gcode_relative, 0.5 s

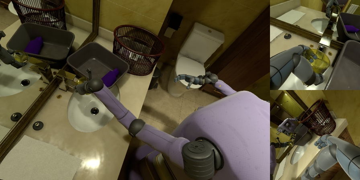R 440 -93 189, -20 96 -19, 92 12 -37, 83, tips 17 -11 104, 26 92 107, 7 92 107. L 646 473 134, 56 -41 -72, -8 -89 45, 49, tips 17 -8 105, 26 -73 106, 7 -73 106. Camera 136 612 937, 39 -42 -82, -44 -87 23

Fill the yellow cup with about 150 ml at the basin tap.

T2 G91 G1 X1.3 Y1.2 Z-0.6 A0.0 B0.0 C0.0 S34.2
